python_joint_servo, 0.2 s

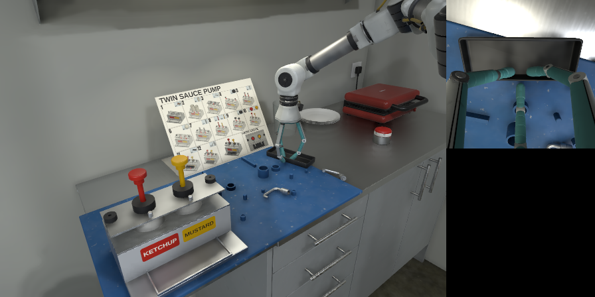R joints 70 114 -106 83 -76 57 37, 164 -722 29, 0 0 -100, -30 95 0, 22, tips 0 -17 199, 15 9 200, -15 9 200. Torso joints 497. Base. Camera 381 203 525, 1 -90 -43, -100 2 -6
arm.servo_j([1.230, 1.986, -1.857, 1.452, -1.334, 0.995, 0.645])
arm.gripper.move(0.022)
arm.move_thumb(0.000, -0.017, 0.199)
arm.move_index(0.015, 0.009, 0.200)
arm.move_middle(-0.015, 0.009, 0.200)
torso.move(0.497)
base.move(0.000, 0.000, 0.000)

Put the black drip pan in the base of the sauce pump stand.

arm.gripper.move(0.014)
arm.move_thumb(0.000, -0.013, 0.199)
arm.move_index(0.011, 0.006, 0.200)
arm.move_middle(-0.011, 0.006, 0.200)
